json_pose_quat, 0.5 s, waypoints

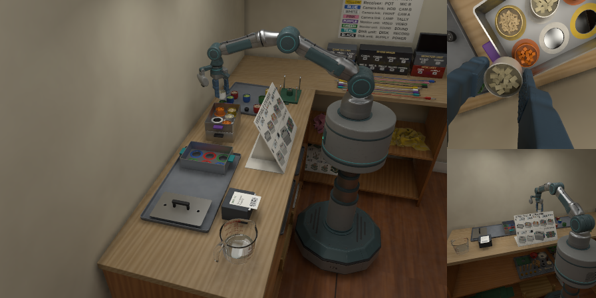R 761 34 178, -1 -1 -100, 64 77 -1, 46. Base. Camera 158 1784 1116, 26 -78 -58, -96 -29 -3
{"arm": {"position": [0.761, 0.034, 0.178], "rotation": [0.003, -0.338, -0.941, 0.004], "gripper": 0.046}, "base": [0.000, 0.000, 0.000]}

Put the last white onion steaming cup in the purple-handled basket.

{"arm": {"rotation": [0.004, -0.331, -0.944, 0.001], "gripper": 0.041}, "base": [0.000, 0.090, 0.001]}
